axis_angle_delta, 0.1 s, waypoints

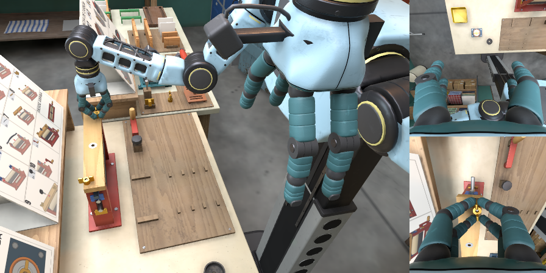R 528 -287 1015, 0 -1 -100, -99 -11 0, 2, tips 19 -11 131, 19 7 130, -19 10 130, -19 -9 131. L 272 281 1418, 0 0 -100, 0 -100 0, 112, tips 19 66 131, 19 -66 131, -19 -66 131, -19 66 131. Base. Camera 418 487 1636, -21 -69 -69, -97 22 7

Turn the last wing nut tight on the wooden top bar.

right position: 0.0 0.1 0.1; rotation: -0.01 0.01 1.00 11.1; gripper: 1.4; thumb: 0.0 -1.1 -0.1; index: 0.0 1.2 0.0; middle: 0.0 1.2 0.0; ring: 0.0 -1.1 -0.1
left position: 0.0 0.0 0.0
base: 0.0 0.0 0.0
